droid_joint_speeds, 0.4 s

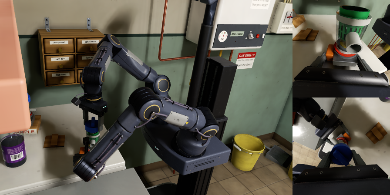R joints -3 51 50 80 -50 85 -153, 476 11 165, -1 0 -100, 56 -83 0, 65. L joints -4 63 -14 79 51 75 40, 493 24 18, -29 -84 -47, -95 32 0, 93. Torso joints 514. Base. Camera 723 897 765, -43 -79 -44, -90 43 10

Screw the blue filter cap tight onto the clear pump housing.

[0.01, 0.00, 0.00, 0.02, 0.00, -0.01, 0.00, 0.49, 0.00, 0.00, 0.00, 0.00, 0.00, 0.00, 0.00, 0.25, 0.000, 0.000, 0.000, 0.000]
